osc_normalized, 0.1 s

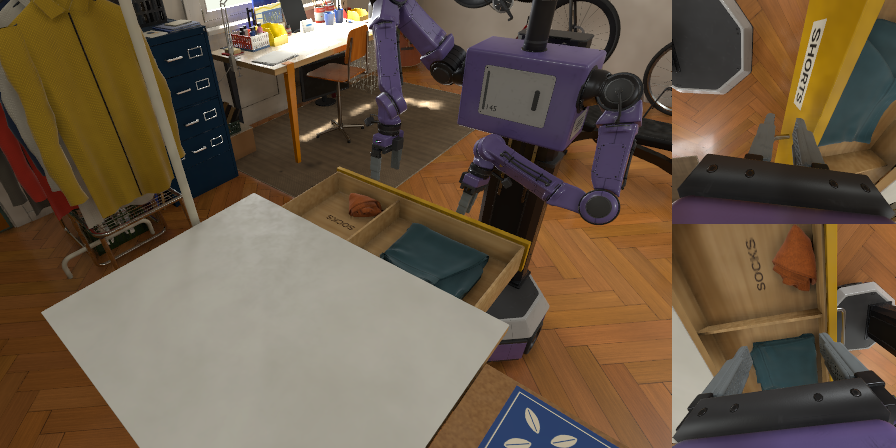R 400 -252 904, 10 0 -99, -99 0 -10, 94. L 256 -40 763, 31 -10 -94, 95 -1 31, 27. Base. Camera 1336 416 1567, -58 -55 -60, -66 75 -5

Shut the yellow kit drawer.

[0.019, -0.044, 0.014, 0.001, 0.037, 0.003, -1.00, 0.006, -0.002, -0.043, -0.014, 0.000, -0.006, 0.42, 0.000, 0.000, 0.000]
